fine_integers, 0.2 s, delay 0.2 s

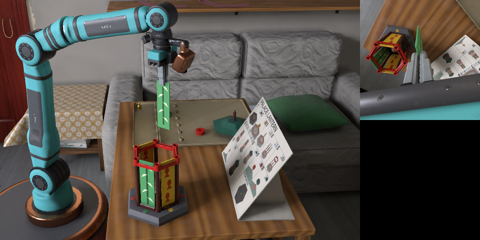R 617 -92 393, 0 1 -100, 35 94 1, 3. Base. Camera 944 -1379 931, -18 87 -46, 98 21 0
61674,-9159,39287,-5503,-30879,-169,290,0,0,0

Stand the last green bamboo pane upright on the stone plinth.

64609,-18017,41029,-3490,-31188,-6,0,-3,5,-1
